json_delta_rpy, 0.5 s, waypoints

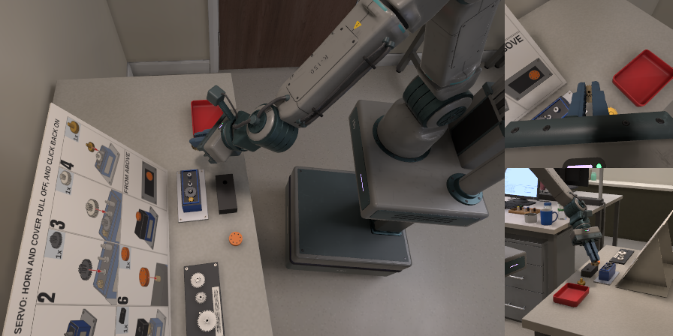R 603 138 109, 65 -30 -69, -42 -91 0, 8. Camera 512 528 688, -5 -50 -87, -99 -5 9

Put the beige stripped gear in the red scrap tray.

{"arm": {"position": {"x": -10.7, "y": -102.4, "z": -26.3}, "rotation": {"roll": 0.0, "pitch": 0.1, "yaw": -0.1}, "grip": 0.00}}
